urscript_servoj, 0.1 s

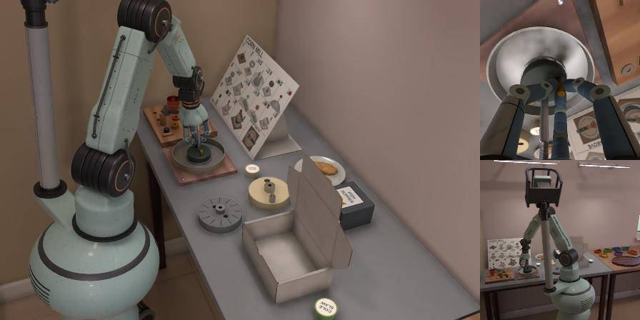R joints -24 21 119 -10 26 21, 405 182 78, 14 3 -99, 97 19 14, 6, tips 0 -11 146, 10 7 146, -9 6 146. Torso joints 292. Base. Camera -474 -962 1082, 55 58 -60, 74 -67 3
servoj([-0.4253, 0.3668, 2.0824, -0.1692, 0.4494, 0.3750])
rq_move(244)
set_thumb([0.000, -0.011, 0.146])
set_index([0.010, 0.007, 0.146])
set_middle([-0.009, 0.006, 0.146])
set_torso([0.292])
set_base([0.000, 0.000, 0.0000])

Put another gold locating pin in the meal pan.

servoj([-0.4250, 0.3769, 2.0822, -0.1725, 0.4398, 0.3782])
rq_move(255)
set_thumb([0.000, 0.005, 0.137])
set_index([-0.007, -0.004, 0.134])
set_middle([0.008, -0.003, 0.134])
